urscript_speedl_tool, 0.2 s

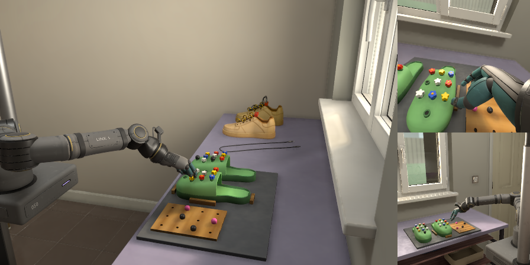R -40 497 1017, 32 81 49, 84 0 -55, 21, tips 13 16 105, 12 63 105, 6 36 62. Base. Camera 617, 0 33 94, 100 1 0

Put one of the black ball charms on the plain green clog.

speedl(in_tool([-0.166, 0.120, -0.058, -0.20, 0.00, 0.28]), a=5)
rq_move(186)
set_thumb([0.000, 0.000, 0.000])
set_index([0.000, 0.000, 0.000])
set_middle([0.000, 0.000, 0.000])
set_base([0.000, 0.000, 0.00])
